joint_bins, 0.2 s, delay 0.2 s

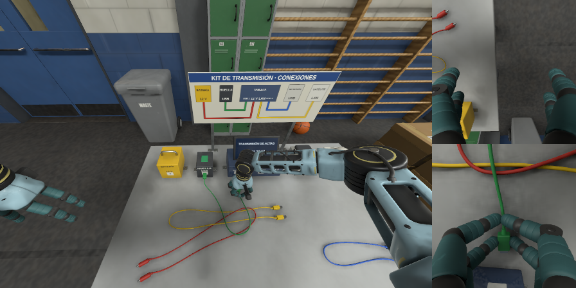R joints 81 30 -112 92 80 -64 -32, 454 -111 17, 0 0 -100, -14 99 0, 0, tips 19 -10 127, 19 4 124, -19 14 130, -19 -15 129. L joints 91 113 -80 132 96 -98 -71, 286 429 254, 0 0 -100, 0 100 0, 112, tips 19 66 131, 19 -66 131, -19 -66 131, -19 66 131. Torso joints 737. Base. Camera 135 1 641, 71 -1 -70, -1 -100 0

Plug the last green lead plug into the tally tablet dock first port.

129 127 131 125 124 127 140 1 128 147 118 128 100 111 128 101 110 128 156 111 128 128 128 128 128 128 128 255 128 128 128 128 128 128 128 128 128 128 128 128 128 128 128 128
